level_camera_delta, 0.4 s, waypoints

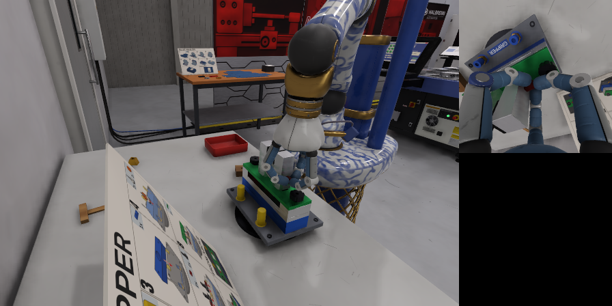R 129 269 411, -1 100 1, -58 0 -81, 7, tips 0 -15 132, 5 3 131, -11 7 132. Base. Camera 394, 1 44 90, 100 -2 0

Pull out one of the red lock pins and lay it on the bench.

R500500500500500500496t500502499i499500499m502498499 B500500500
